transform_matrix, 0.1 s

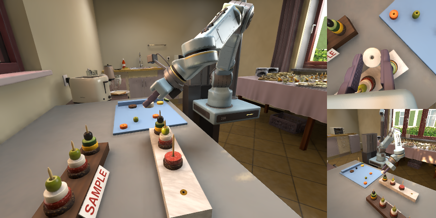R 442 -503 143, -39 -63 -68, -85 52 0, 32. Camera 903 -577 269, -92 22 -32, 24 97 -4
matrix: -0.353 -0.851 -0.388 0.442 -0.577 0.524 -0.626 -0.503 0.736 0.003 -0.677 0.143; gripper: 0.032

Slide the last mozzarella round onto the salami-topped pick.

matrix: -0.316 -0.882 -0.348 0.490 -0.598 0.470 -0.649 -0.488 0.736 0.003 -0.677 0.148; gripper: 0.031
